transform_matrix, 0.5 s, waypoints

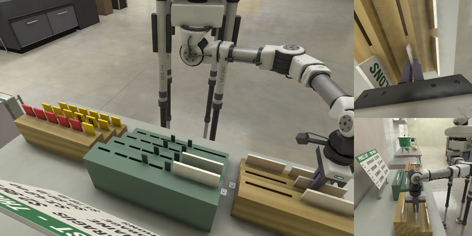R 756 343 109, 0 -1 -100, -95 31 0, 6. Base. Camera 1110 -39 623, -77 -3 -64, -5 100 1
matrix: -0.309 -0.951 -0.003 0.756 -0.951 0.309 -0.013 0.343 0.013 -0.001 -1.000 0.109; gripper: 0.006
base: 0.000 0.000 0.000

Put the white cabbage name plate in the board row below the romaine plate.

matrix: -0.309 -0.951 -0.003 0.756 -0.951 0.309 -0.012 0.343 0.013 -0.001 -1.000 0.127; gripper: 0.000
